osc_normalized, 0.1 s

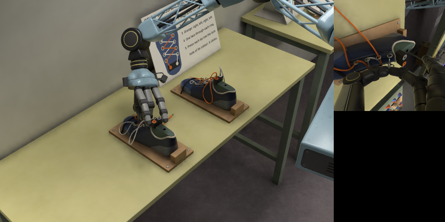R 724 40 116, -43 50 -76, -70 35 63, 0, tips 0 -12 159, 30 94 176, 0 7 161, -30 94 176. Base. Camera 60 969 1087, 41 -66 -63, -86 -52 -2

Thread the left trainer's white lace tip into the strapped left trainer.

[-0.018, -0.013, -0.007, 0.000, 0.000, 0.000, 1.00, 0.000, 0.000, 0.000, 0.000, 0.000, 0.000, 0.000, 0.000, 0.000, 0.000, 0.000, 0.000, 0.000, 0.000, 0.000]
